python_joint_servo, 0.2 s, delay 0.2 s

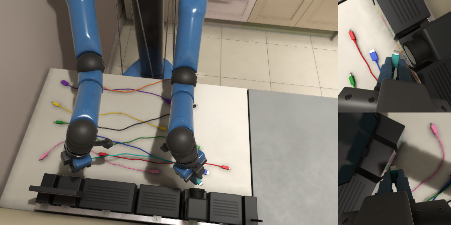R joints -16 57 61 -24 -106 59, 735 -117 104, 26 -33 -91, -79 -61 0, 15. L joints 0 51 73 -20 -106 42, 727 293 104, 27 33 -91, 78 -63 0, 15. Torso joints 548. Base. Camera 848 189 888, -41 -1 -91, -11 99 3
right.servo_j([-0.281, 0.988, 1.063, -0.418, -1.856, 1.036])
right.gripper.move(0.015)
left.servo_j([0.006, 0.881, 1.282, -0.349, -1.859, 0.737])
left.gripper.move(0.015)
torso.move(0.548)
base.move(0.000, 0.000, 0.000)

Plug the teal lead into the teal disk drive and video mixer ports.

right.servo_j([-0.226, 0.925, 1.247, -0.352, -1.874, 0.752])
right.gripper.move(0.000)
left.servo_j([-0.133, 0.874, 1.349, -0.329, -1.890, 0.644])
left.gripper.move(0.000)
